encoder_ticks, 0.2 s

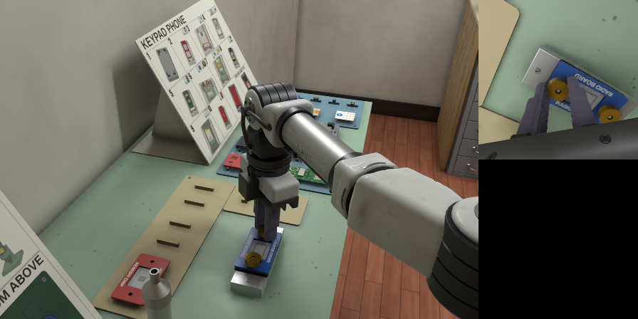R joints -59 94 90 109 86 88 86, 714 35 46, 0 0 -100, -69 72 0, 22. Torso joints 532. Base. Camera 570 638 563, 26 -81 -53, -95 -30 1
1377,3121,3077,3291,3029,3049,3029,22,532,0,0,2048

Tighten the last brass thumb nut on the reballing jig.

1378,3117,3074,3288,3031,3058,3360,14,532,0,0,2048
